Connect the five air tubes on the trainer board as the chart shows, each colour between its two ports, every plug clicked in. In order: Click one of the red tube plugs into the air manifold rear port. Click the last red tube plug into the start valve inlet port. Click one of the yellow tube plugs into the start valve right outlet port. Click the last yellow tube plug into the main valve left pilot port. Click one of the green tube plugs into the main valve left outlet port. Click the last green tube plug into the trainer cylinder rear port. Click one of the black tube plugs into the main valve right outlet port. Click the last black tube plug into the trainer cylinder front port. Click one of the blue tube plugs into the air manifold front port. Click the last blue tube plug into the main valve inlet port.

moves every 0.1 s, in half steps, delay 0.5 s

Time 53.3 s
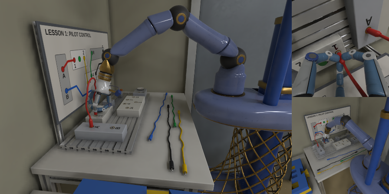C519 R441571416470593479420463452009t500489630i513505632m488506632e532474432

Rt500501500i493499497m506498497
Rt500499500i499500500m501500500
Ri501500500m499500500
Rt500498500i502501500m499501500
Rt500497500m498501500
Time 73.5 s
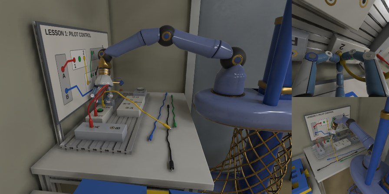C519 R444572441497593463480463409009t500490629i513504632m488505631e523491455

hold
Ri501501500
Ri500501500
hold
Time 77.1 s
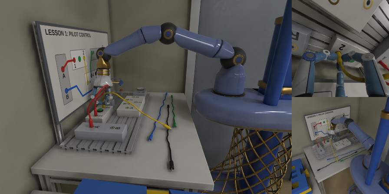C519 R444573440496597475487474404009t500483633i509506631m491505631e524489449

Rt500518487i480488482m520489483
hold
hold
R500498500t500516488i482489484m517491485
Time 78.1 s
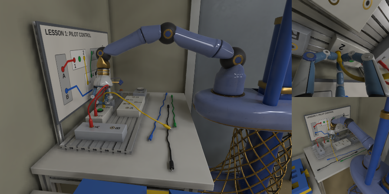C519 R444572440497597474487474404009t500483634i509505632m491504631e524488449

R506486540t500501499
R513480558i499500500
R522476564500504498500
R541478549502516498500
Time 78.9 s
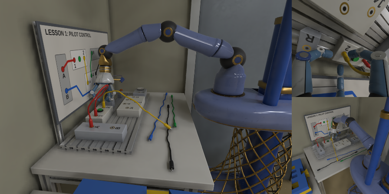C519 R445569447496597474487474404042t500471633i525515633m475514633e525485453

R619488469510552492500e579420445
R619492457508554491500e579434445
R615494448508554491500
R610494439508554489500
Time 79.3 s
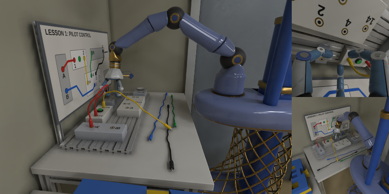C519 R457566454492597479468477408041t500471633i525515633m475514633e534469453

R604498429506556489500
R596502420504558489500
R587506414505558487500
R574512409505558487500
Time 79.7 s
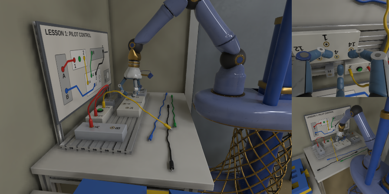C519 R485564447489599489431485430041t500471633i525515633m475514633e555448439

R559518410502556488500
R541526419500552488500
R526532432500546490500
R515542448499534494500
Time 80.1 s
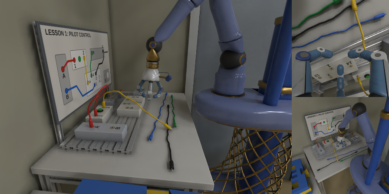C519 R505563434492600496409491459041t500471633i525515633m475514633e567443432

R508548463497522495500e476528458
R502546480
R500538492498502500500
R500522500
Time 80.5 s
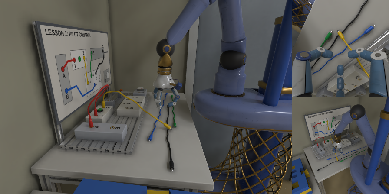C519 R519568414501600501400501503041t500471633i525515633m475514633e571445417

R500506500
R500500500500500500500
hold
hold
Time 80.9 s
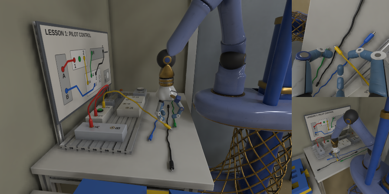C519 R520578407504600500402504517041t500471633i525515633m475514633e566451410

R503504505497508493500t500503500i498498500m503498500
R507510507497516485500t500505500i496497500m504497500
R504516509496520481500t500505500i496497500m504497500
R504518509494520480500t500504498i494497497m506496497
R504522509493516482500t500499500i498499500m501500500
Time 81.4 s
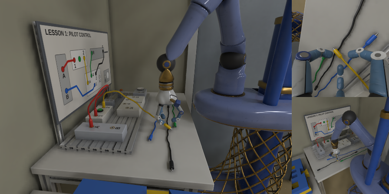C519 R520580407504600500402504517041t500471633i525515633m475514633e566451410

R505528507496510489500t500501499i496498498m505498498
R501526504497506495500t500506497i490494495m510495495
R502520502t500501500i499499500m501499500
R500512500i504502502m495502502
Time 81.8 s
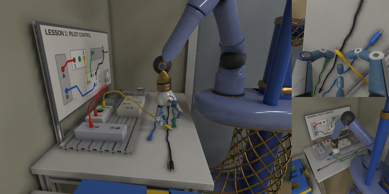C519 R521582408513599497404513527033t500476633i522512633m479512633e561454411

R500504500t500497503i507505504m492504504
Ri504503502m496503502
hold
hold
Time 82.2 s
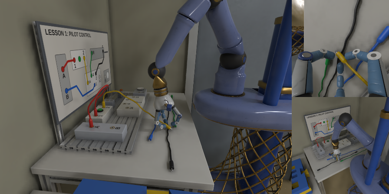C519 R522588409521597492409522534019t500480630i514508629m486508629e554459411

hold
hold
R506498499503496505500t500507500i496497500m504497500
R509498498505494507500
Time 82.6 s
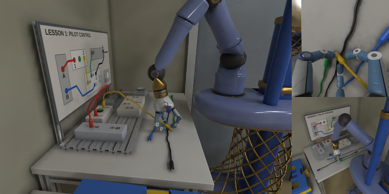C519 R522589409521597492409522534030t500477633i520512633m480511633e553459411

R507498497i496497500m504497500
R502498498500498502500t500504500i495498500m505497500
Rt500503500i495498500m505498500
Rt500504500i495498500m505498500
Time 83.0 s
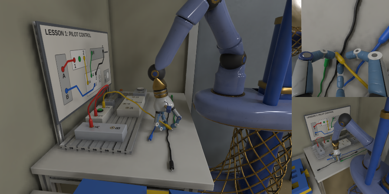C519 R522589409521597492409522534030t500477633i520512633m480512633e553459411

Rt500500499i499499499m501500499
Rt500503497i495497496m505497496
Rt500505495i491495493m509495493
Rt500507495i489494492m511494492
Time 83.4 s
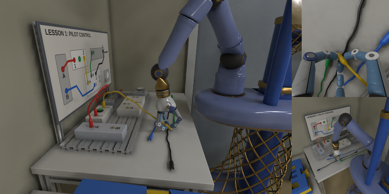C519 R524588409518598494407519532017t500485633i515508633m486508633e556458411

Rt500506497
Rt500504498
R498492500t500503499m510496493
R498482502t500503500
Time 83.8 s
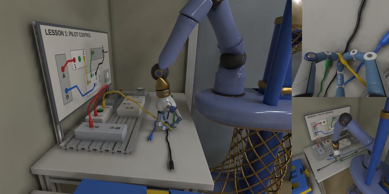C519 R524588409518598494407519532014t500486632i514507633m487507633e556458411

R498470502
R498464502
R496460501i489496492m511497493
R496464501
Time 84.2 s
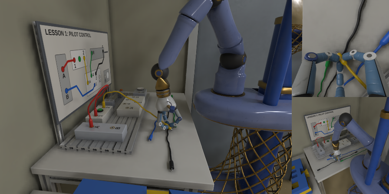C519 R524588409518598494407519532010t500489629i513506632m488506632e556457411

R498478502
R500492502
R500498500
hold
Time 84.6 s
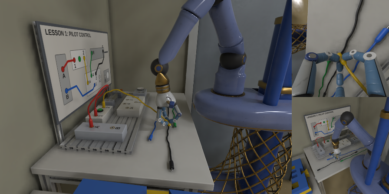C519 R523582409517598494407518532010t500489630i513506632m488506632e560453413

R496498501502500502500
R477492512506498511500t500501500i488497492
R456482526512498523500
R440476535522504531500
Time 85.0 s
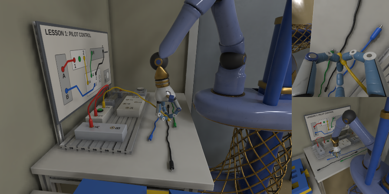C519 R522577409517598494407518532010t500489630i513506632m488506632e562452414

R431472539530512535500i488497491m512497492e533506458
R426470540532520535500e532516443
R424468542529524537500i487497491e527526438
R422466541529524539500t500501501
R420466543527526538500
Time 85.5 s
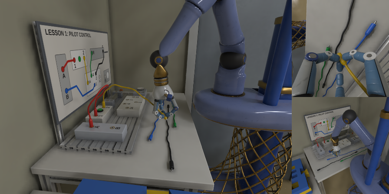C519 R516575413507600500405506532010t500489630i513506632m488506632e565450412

R420468543523524537500
R424474542517520536500m512498492
R435490538512514533500
R447506532509506526500
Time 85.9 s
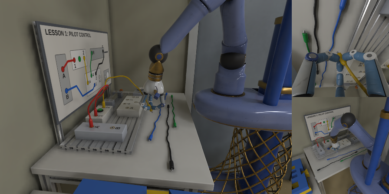C519 R499569423484596522413475544010t500489630i513506632m488506632e570455400

R463520523505500515500
R479526514503496507500
R490518508t500500501
hold
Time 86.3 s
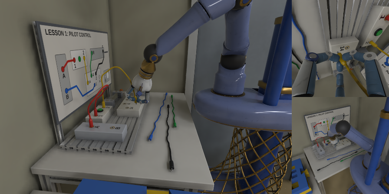C519 R484563431467587538429451551010t500489631i513506632m488506632e570462392

Rm513498491
hold
R500500500498498500500t500501500
R498506500496498499500
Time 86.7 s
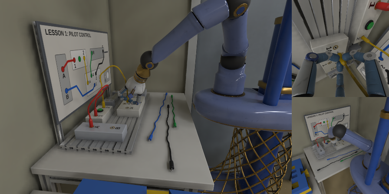C519 R475567436458580542436441549010t500489631i513506632m488506632e565469389

R498512502495498497500
R498516502493498496500
R498512500493496496500
R500506500
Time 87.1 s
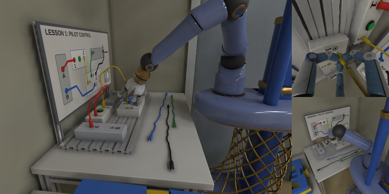C519 R475567436457581541436441549010t500489632i513506632m488506632e564469390

R500502500498500500500i487498491
hold
hold
R501502506
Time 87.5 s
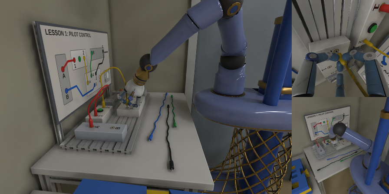C519 R475570436458583537434445550010t500489632i513506632m488506632e561467394

R500506510
R498508512t500500499
R498506510
R499504506i486497490
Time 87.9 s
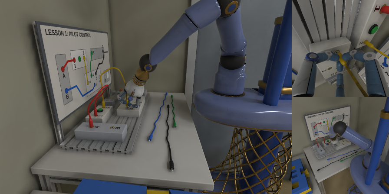C519 R475570436459584536434445551010t500489632i513506632m488506632e561467394

R500506502t500500501i487498491
Rm513499492
hold
hold
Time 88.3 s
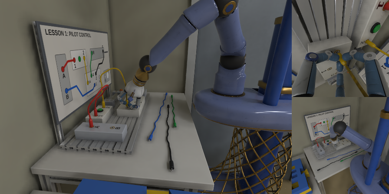C519 R474572438459584536434445551010t500488632i513506632m488506632e560467395

Rt500501500
R500504502496500497500
R502508502491498492500
R502510502488498487500
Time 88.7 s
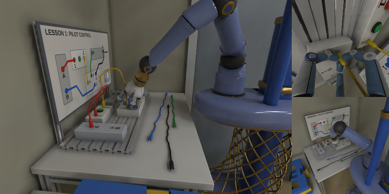C519 R474572438459584536434445551011t500488632i513507631m488506631e559467396

R502508500489498485500
R502508498487498485500
R502508500487498485500t500505496i490493495m509494494
R502506500490498490500
R502506498493498494500t500503497
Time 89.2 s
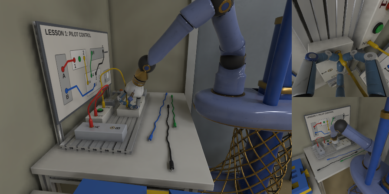C519 R475573439462587532431451553011t500488632i513508631m488507631e556464401

Ri490494494m510496494
Ri490495494
R500506500500500498500
hold
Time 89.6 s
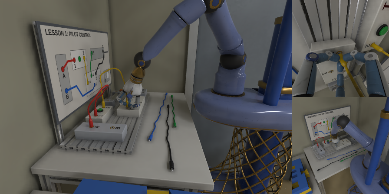C519 R475573438470592524426461555010t500490630i513508631m488506631e553461409

hold
Rt500502499
Rt500501499i495497497m506498497
Rt500500499i499500500m501500500
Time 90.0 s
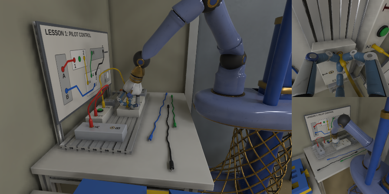C519 R475574438470593523426463556009t500490630i513507631m487506631e552461410

Rt500499500i501500500m499500500
Rt500498500i501501500m498501500
R500504500t500497501i502501500
Rt500497500i502502500m498502500
Rt500498500
Rt500497500
Rt500496502i500500501m500501501
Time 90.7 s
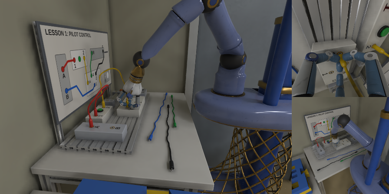C519 R475574438471593523426463556011t500490629i514507631m486506631e552461410

Rm500501501
R500496502t500497502i500500501m500501501
R495490503
R491486504498502500500
R491484504
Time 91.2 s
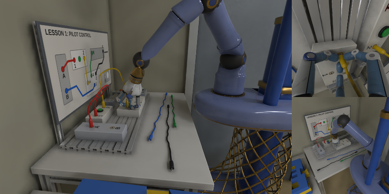C519 R475574438471593523426463556017t500486630i516509631m484508631e552461410

R493488505498500500500
R496494501
hold
R500500500
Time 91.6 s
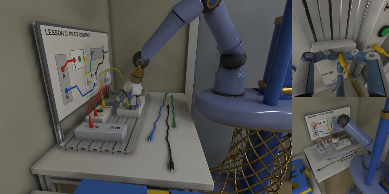C519 R474573439471593523426463556020t500482632i516509632m484509632e552461410

hold
Rt500505500i496498500m504498500
hold
Rt500499500i496498500m504498500
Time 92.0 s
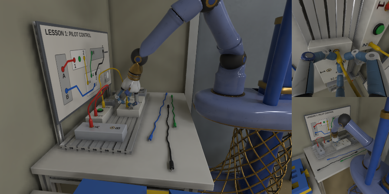C519 R473571439471593522426464556020t500482632i516509632m484509632e552460411

Rt500498500i496498500m499500500
Ri496498500m499500500
Ri500499500m501500500
Rt500506497i494496495m509495495
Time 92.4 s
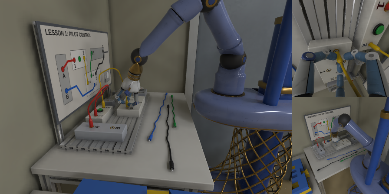C519 R473571439471593522426464556017t500483633i514508632m486508632e552460411

Rt500510494i489494491m514493491
R500500500495500493500i490495492m511494492
R496502499489500485500t500511493i489494491m511493491
R494506501489500485500t500512492i488493490m512492490
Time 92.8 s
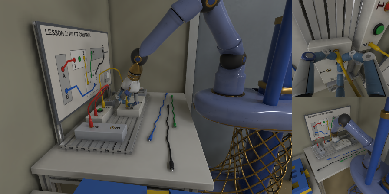C519 R473571439471593522426464556015t500482633i510506633m486508633e552460411

R496510501t500513491i486492489m514492489
R498514500498500498500t500515490i484491487m515491488
R498518502t500516489i483490485m517490486
R496520501i483490486m517490487
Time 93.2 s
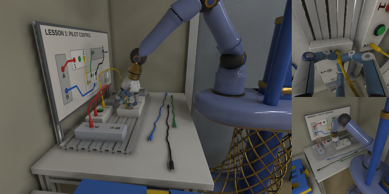C519 R473571439476595518424470558010t500483632i509505631m490506631e550460414

R496516501
Rt500515490i483490485m518489486
R496514501
hold
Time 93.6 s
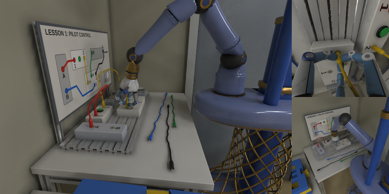C519 R473572438479597516423474558010t500484632i509505630m490506630e548461416

hold
R498504502
R500494500
R500494500
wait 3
